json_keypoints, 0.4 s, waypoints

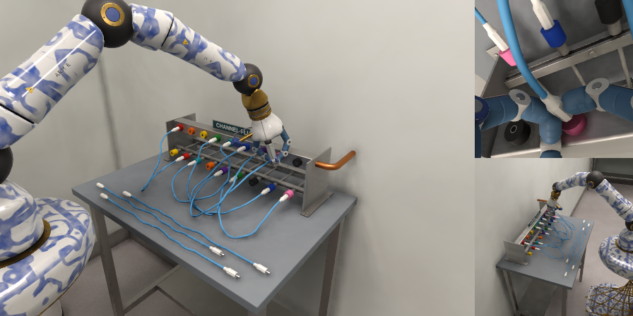R 670 -215 133, 32 -20 -93, 82 54 17, 6, tips 0 -10 132, 19 4 131, -3 -1 132. Base. Camera -44 -648 511, 71 58 -41, 63 -78 0
{"arm": {"points": [631.6, -191.2, 243.7, 659.6, -221.9, 130.4, 680.8, -208.0, 134.7], "thumb": [0.0, -9.7, 131.9], "index": [18.9, 4.5, 130.6], "middle": [-3.2, -1.3, 132.3]}, "base": [0.0, 0.0, 0.000]}

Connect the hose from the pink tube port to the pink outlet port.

{"arm": {"points": [633.7, -190.7, 243.4, 664.2, -219.9, 130.6, 680.6, -209.0, 134.1], "thumb": [0.0, 4.3, 122.3], "index": [1.4, 1.0, 120.1], "middle": [13.7, -8.3, 115.3]}, "base": [0.6, -0.1, 0.001]}
